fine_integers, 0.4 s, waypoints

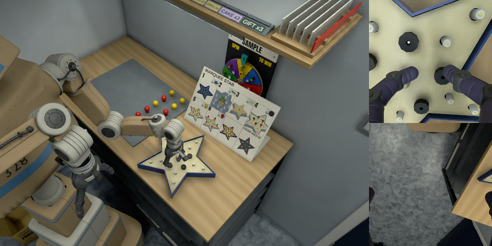R 347 -21 403, 0 0 -100, 0 100 0, 126, tips 0 -74 146, 0 74 147. L 416 344 68, 0 0 -100, -41 -91 0, 28, tips 0 23 146, 0 -22 147. Base. Camera 718 -253 1158, -25 58 -77, 91 41 1
34657,-2066,40319,8,-31400,34,12610,0,-7439,14612,0,7365,14673,41625,34403,6837,-30683,6581,-6,2793,0,2259,14617,0,-2194,14670,0,0,0

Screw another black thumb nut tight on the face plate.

34677,-2070,40322,7,-31403,26,12610,0,-7436,14613,0,7361,14675,40386,34050,6458,-30467,-7603,-90,2764,0,2211,14606,0,-2144,14662,-6,21,0
